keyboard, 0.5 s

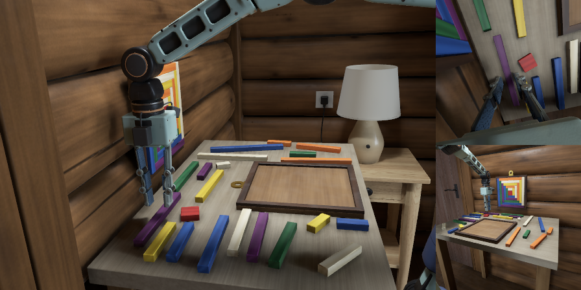R -145 345 744, 1 100 0, 97 -1 -24, 32. Base. Camera 403, -1 30 95, 100 5 0

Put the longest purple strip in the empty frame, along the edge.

> f4
